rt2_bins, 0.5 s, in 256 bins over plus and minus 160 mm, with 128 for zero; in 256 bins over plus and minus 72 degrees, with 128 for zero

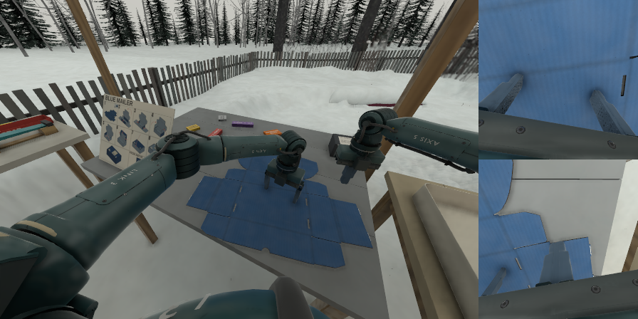R 575 -227 82, 0 0 -100, 1 -100 0, 0. L 526 -27 15, 1 0 -100, -36 -93 0, 100. Base. Head 14 37. Camera 112 22 462, 77 20 -61, 25 -97 0

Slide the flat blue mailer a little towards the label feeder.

0 128 128 128 128 128 128 254 128 118 128 128 128 128 23 128 128 128 128 128
